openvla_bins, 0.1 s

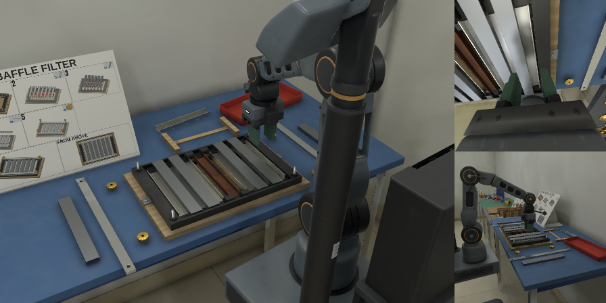R 91 -41 1276, 0 83 55, 86 -28 42, 36. Base. Camera 766, 1 -83 -56

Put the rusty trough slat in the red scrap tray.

108 134 119 128 128 128 99 128 128 128
